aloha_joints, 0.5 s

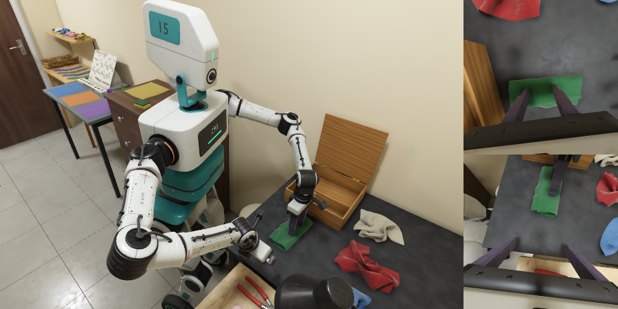R joints 95 59 -121 120 85 -42 -14, 401 -163 57, 13 39 -91, 95 -30 0, 128. L joints 77 15 -95 79 79 -80 49, 484 40 28, 0 0 -100, -30 -95 0, 59. Torso joints 368. Base. Camera 543 -703 883, -35 74 -58, 91 42 0
[1.350, 0.257, -1.660, 1.385, 1.385, -1.393, 0.851, 0.46, 1.659, 1.028, -2.106, 2.089, 1.477, -0.732, -0.236, 1.00, 0.368, 0.000, 0.000, 0.000]

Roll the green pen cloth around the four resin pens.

[1.346, 0.227, -1.654, 1.317, 1.387, -1.391, 0.814, 0.46, 1.660, 1.027, -2.106, 2.088, 1.479, -0.733, -0.236, 1.00, 0.368, 0.000, 0.000, 0.000]
